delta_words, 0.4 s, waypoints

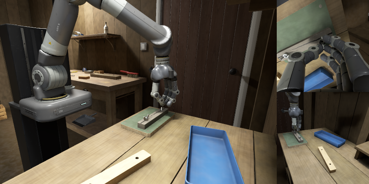R 123 219 681, 10 99 5, 88 -11 45, 0, tips 0 -10 175, 30 7 177, 0 12 179, -30 3 176. Camera 310, 0 25 97, 100 -1 0

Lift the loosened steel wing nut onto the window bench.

R up 3 tipaway 0 open 1t500509495i500497499m500488496r500500500
